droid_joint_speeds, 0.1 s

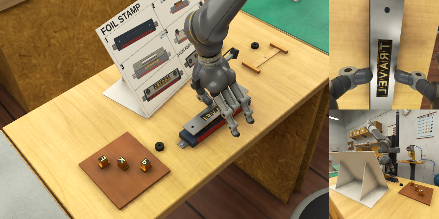R joints -8 65 49 95 141 -65 94, 461 369 52, -8 -7 -99, -99 -6 9, 34, tips 0 -31 158, 30 96 176, 0 27 161, -30 98 175. Torso joints 911. Camera -110 920 882, 58 -38 -72, -60 -79 -7

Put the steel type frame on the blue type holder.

[-0.02, 0.01, -0.02, 0.00, -0.01, 0.02, 0.00, 0.87, 0.000, 0.000, 0.000, 0.000, 0.000, 0.000, 0.000, 0.000, 0.000, 0.000, 0.000, 0.000, 0.000]
